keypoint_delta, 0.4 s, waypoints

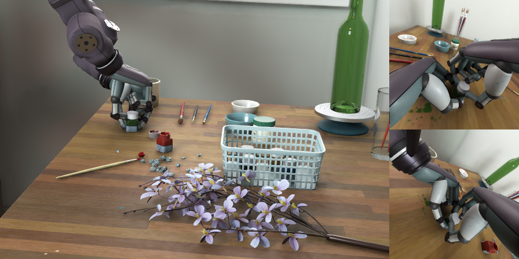R -132 444 1481, 7 100 5, 83 -8 55, 10, tips 16 22 121, 16 60 122, 7 35 78, -9 33 68, -22 32 61. L -124 457 1487, 10 63 -77, -99 0 -13, 14, tips 14 -15 139, 16 -50 142, 7 -37 66, -9 -36 58, -23 -36 52. Camera 473, 1 30 95, 100 -4 0

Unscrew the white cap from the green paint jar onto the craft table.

R501502499508498503480500503t500507498i501494498m500500495r500501495l500501496 L500501501514501502487501498t504468492i505531483m500501501r500500500l500500500
